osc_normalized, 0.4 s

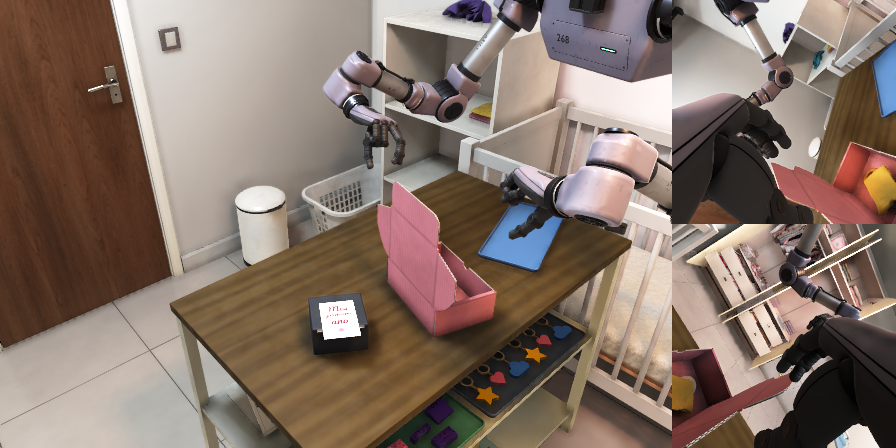R 483 -165 1114, 23 52 -82, -46 80 38, 60, tips 15 9 125, 24 85 126, 5 84 125, -11 40 66, -27 38 60. L 445 221 1154, 19 -53 -83, 52 77 -38, 60, tips 15 -9 124, 24 -85 125, 5 -85 125, -11 -40 66, -27 -38 59. Base. Camera 1091 842 1656, -37 -77 -52, -90 44 -3

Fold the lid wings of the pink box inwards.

[0.000, 0.000, 0.000, 0.000, 0.000, 0.000, -0.26, 0.000, 0.000, 0.000, 0.000, 0.000, 0.000, 0.000, 0.000, 0.000, 0.000, 0.000, 0.000, 0.000, 0.000, 0.000, 0.000, 0.000, 0.000, 0.000, 0.000, 0.000, -0.25, 0.000, 0.000, 0.000, 0.000, 0.000, 0.000, 0.000, 0.000, 0.000, 0.000, 0.000, 0.000, 0.000, 0.000, 0.000, -0.012, 0.093, -0.038]
